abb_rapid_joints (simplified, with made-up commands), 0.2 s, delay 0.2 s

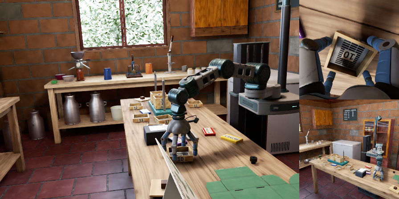R joints 53 12 71 46 0 63 -36, 377 -618 37, 0 0 -100, 87 -49 0, 126, tips 0 -71 158, 74 0 158, 0 74 158, -73 0 158. Torso joints 595. Base. Camera 1550 -880 567, -97 11 -22, 12 99 -5
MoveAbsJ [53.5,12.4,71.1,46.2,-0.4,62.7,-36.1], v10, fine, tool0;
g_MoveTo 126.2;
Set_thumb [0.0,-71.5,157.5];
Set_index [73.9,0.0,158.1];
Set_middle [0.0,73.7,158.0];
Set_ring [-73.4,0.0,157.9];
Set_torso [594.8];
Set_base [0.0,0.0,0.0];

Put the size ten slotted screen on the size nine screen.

MoveAbsJ [53.7,12.2,72.4,45.4,-0.4,62.0,-36.0], v30, fine, tool0;
g_MoveTo 118.7;
Set_thumb [0.0,-66.7,157.5];
Set_index [67.8,0.0,158.0];
Set_middle [0.0,68.5,157.6];
Set_ring [-65.0,0.0,157.6];
